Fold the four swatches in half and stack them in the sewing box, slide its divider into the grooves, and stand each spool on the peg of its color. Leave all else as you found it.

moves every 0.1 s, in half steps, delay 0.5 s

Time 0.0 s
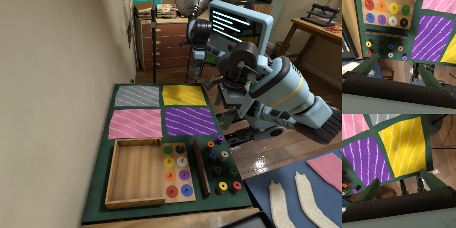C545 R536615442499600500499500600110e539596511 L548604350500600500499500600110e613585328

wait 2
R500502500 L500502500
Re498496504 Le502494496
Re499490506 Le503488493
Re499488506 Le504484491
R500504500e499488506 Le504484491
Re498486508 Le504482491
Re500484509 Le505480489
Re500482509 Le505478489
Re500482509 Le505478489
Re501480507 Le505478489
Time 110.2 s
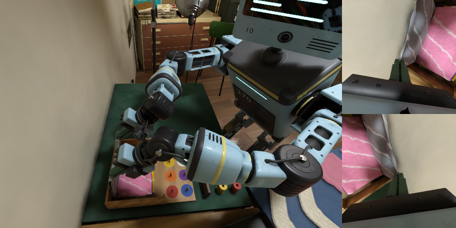C545 R457626339430571492430429492003e507591419 L460628303429570492570571508002e574591294

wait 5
R498506499 L498506499
R496510500 L496510500
R496516500499500502500 L496516500499500502500
R498520499 L500518500
R509522500 L509522500500500500500
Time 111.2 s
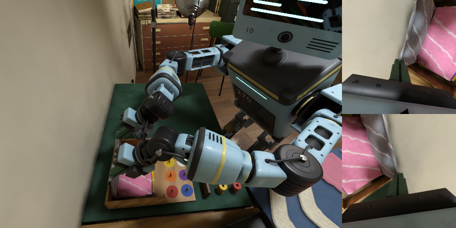C545 R457626339430571492430429492003e507591419 L460628303430570492570571508002e574591294

R519522502501500498500 L517524501502500496500
R524522505501500494500 L525524503501500494500e514498484
R530524503502500492500 L530522503501500494500
R530524503502500492500 L530522503502500492500
R530524503501500489500 L530524503501500487500
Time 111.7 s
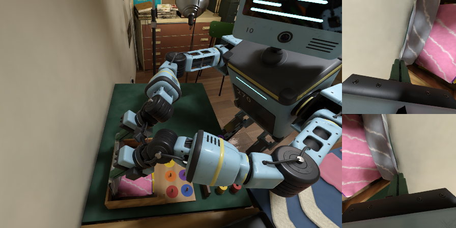C545 R456630338429570492430429492003e507593419 L459631303429570492570571507002e574592294

R527524504501500487500 L529526505501500487500
R527524504501500487500 L528526502501500489500
R530524503501500489500 L528526502501500489500
R530526503500500491500 L527524504501500489500
R527524504502500492500e500508500 L527524504502500490500
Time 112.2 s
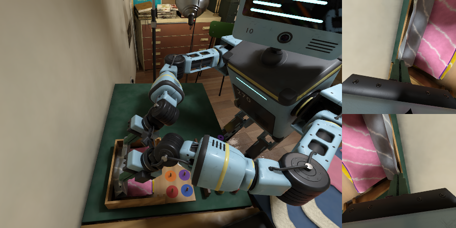C545 R464637339434575493425434492003e506597421 L467638304434575493575566508002e578593289

R525524503502500490500e501504498 L528524502502500492500
R528524502502500490500 L528524502500500491500
R529524505502500492500 L527524504500500491500
R527524504499500493500 L527522504502500492500
R525522503499500493500 L525522503502500492500
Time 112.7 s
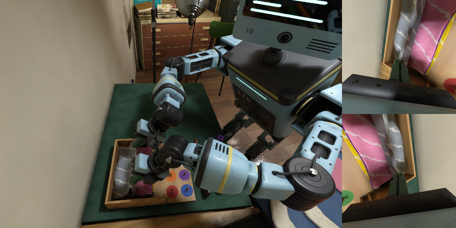C545 R472644340442581493420441491003e506600422 L474645304442581493581558509002e580595287

R522520501501500494500 L522520501
R519516502 L519518502500500496500
R515512501502500496500 L515514501500500496500
R508508502 L510508502
R504504500
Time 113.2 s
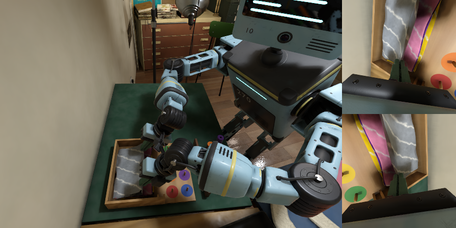C545 R478649341447585494416447490003e506602422 L481650305448585494584553510002e583596284

hold
R500500500
L500500500
hold
hold
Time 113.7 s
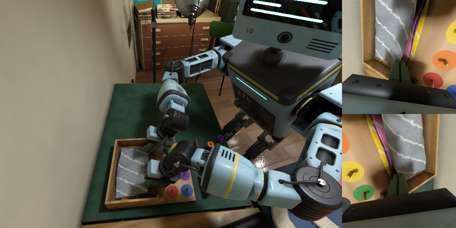C545 R482653341450587495414450490003e506605422 L485654306450587494586550510002e584597283

R500498500500500500512 L500496500500500500511
R502494501500500500518 L503494499500500500518
R504490500 L504492500
R506488501 L506490501
R511482501499500497500 L510482502501500498500e507484494
R514476502500500496503 L514474502502500496503e507478494
R519466502502500492500 L519466502502500492500
R520458500501500487504 L520458500501500487503
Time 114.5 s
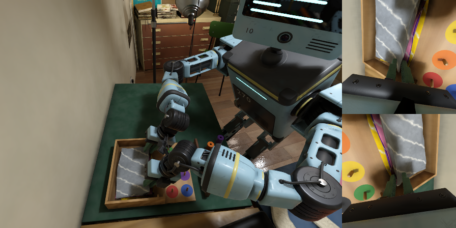C545 R482652342450587495414450490021e506604422 L486653305450587494586550510020e585597282

R518458500502500481500 L517458501500500480500
R514458502502500477503 L513458501503500475504
R513460501503500475500 L513460501504500473500
R511462501503500475504 L511462501503500475504
R509470500501500478500 L508470502501500478500
